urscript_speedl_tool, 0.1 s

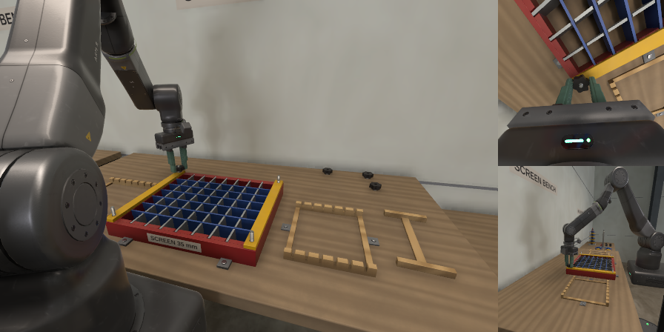R -240 282 736, 0 100 0, -69 0 -73, 31. Base. Camera 345, -1 36 93, 100 2 0

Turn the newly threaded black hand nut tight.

speedl(in_tool([0.000, 0.000, 0.000, 0.00, 0.00, 1.36]), a=5)
rq_move(255)
set_base([0.000, 0.000, 0.00])
